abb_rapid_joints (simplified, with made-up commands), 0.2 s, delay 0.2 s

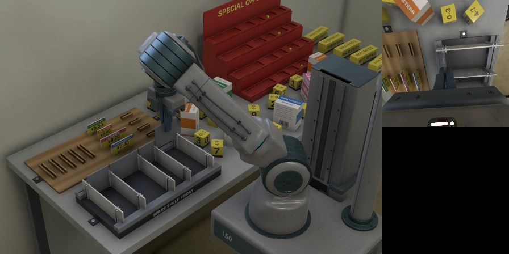R joints 41 43 -70 117 50 57 44, 39 -436 114, 1 -1 -100, 1 100 -1, 3. Torso joints 544. Base. Camera 965 611 1115, -57 -58 -58, -72 70 0
MoveAbsJ [40.8,42.5,-69.5,117.0,49.7,57.1,44.3], v10, fine, tool0;
g_MoveTo 3.2;
Set_torso [543.8];
Set_base [0.0,0.0,0.0];

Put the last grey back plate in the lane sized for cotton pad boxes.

MoveAbsJ [41.2,43.5,-68.3,117.4,50.7,55.7,44.0], v30, fine, tool0;
g_MoveTo 0.2;
